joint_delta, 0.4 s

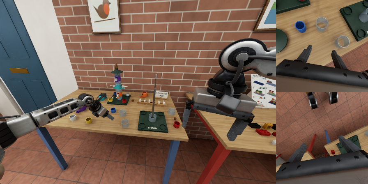R joints 109 28 -87 102 -71 98 -105, 397 -74 275, 0 0 -100, 0 100 0, 110. L joints 31 71 -34 91 -100 56 -11, 510 420 75, 51 -19 -84, -35 -94 0, 66. Torso joints 313. Base. Camera 124 36 498, 83 36 -43, 40 -92 0

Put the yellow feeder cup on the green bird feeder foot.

L483578516372608574362500
